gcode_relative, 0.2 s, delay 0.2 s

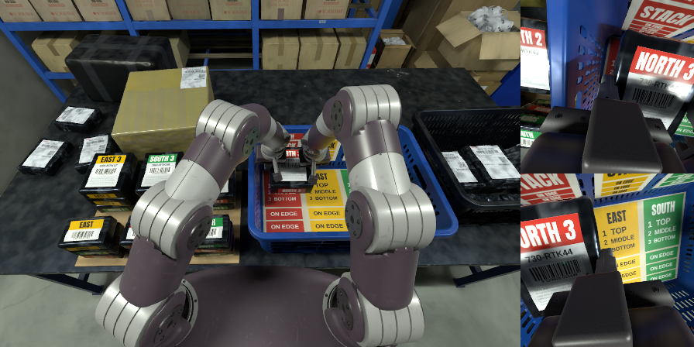R 532 -191 189, 29 -17 -94, 2 -98 19, 0. L 537 -26 192, 28 7 -96, 2 -100 -7, 0. Base. Head 0 55. Camera 17 -1 890, 57 0 -82, 0 -100 0

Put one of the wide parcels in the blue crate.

T1 G91 G1 X5.3 Y-6.7 Z-38.6 A0.1 B-0.1 C0.4 S0.0
T2 G91 G1 X6.2 Y-6.3 Z-38.5
